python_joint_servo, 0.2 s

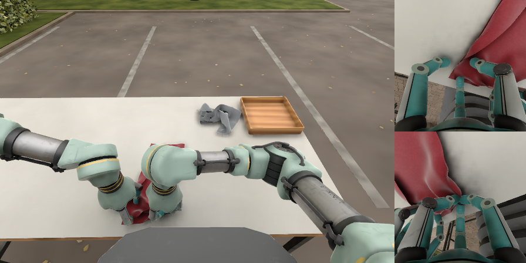R joints 63 3 -83 112 105 -120 -59, 330 100 842, 0 13 -99, -91 -41 -5, 2, tips 0 -10 144, 6 4 143, -8 5 144. L joints 97 46 -125 135 -131 77 34, 337 212 836, -1 0 -100, 81 -58 0, 44, tips 0 30 147, 26 -15 147, -25 -15 146. Torso joints 361. Base. Head 0 45. Camera 107 2 1398, 71 0 -71, 0 -100 0
right.servo_j([1.092, 0.044, -1.447, 1.949, 1.829, -2.096, -1.037])
right.gripper.move(0.002)
right.move_thumb(0.000, -0.010, 0.144)
right.move_index(0.006, 0.004, 0.143)
right.move_middle(-0.008, 0.005, 0.144)
left.servo_j([1.685, 0.795, -2.187, 2.348, -2.283, 1.342, 0.602])
left.gripper.move(0.044)
left.move_thumb(0.000, 0.030, 0.147)
left.move_index(0.026, -0.015, 0.147)
left.move_middle(-0.025, -0.015, 0.146)
torso.move(0.361)
base.move(0.000, 0.000, 0.000)
head.move(0.002, 0.784)

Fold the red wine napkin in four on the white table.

right.servo_j([1.092, 0.043, -1.446, 1.947, 1.829, -2.096, -1.038])
right.gripper.move(0.000)
right.move_thumb(0.000, -0.001, 0.139)
right.move_index(-0.004, -0.002, 0.137)
right.move_middle(0.004, -0.002, 0.136)
left.servo_j([1.677, 0.792, -2.190, 2.343, -2.291, 1.340, 0.605])
left.gripper.move(0.041)
left.move_thumb(0.000, 0.028, 0.146)
left.move_index(0.023, -0.013, 0.145)
left.move_middle(-0.023, -0.013, 0.146)
head.move(0.003, 0.784)
